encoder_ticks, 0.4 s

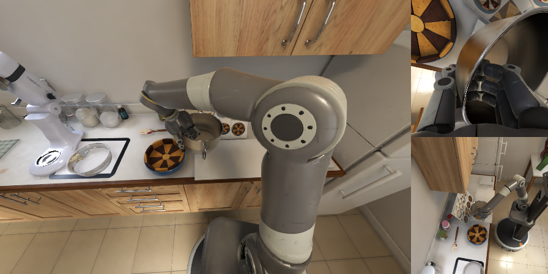R joints -17 19 42 98 -62 93 92, 450 322 200, 24 -29 -92, 58 -72 38, 14, tips 0 -61 187, 30 -21 137, 0 -24 132, -30 -20 138. Torso joints 739. Base. Head 11 47. Camera 19 172 694, 67 13 -73, 18 -98 0
1851,2264,2521,3163,1339,3109,3089,14,0,-61,187,30,-21,137,0,-24,132,-30,-20,138,739,0,0,2048,2169,2584

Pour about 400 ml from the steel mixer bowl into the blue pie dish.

1749,2363,2535,3007,1331,3198,3137,0,0,-37,188,30,-27,128,0,-25,129,-30,-26,129,740,0,0,2048,2168,2584
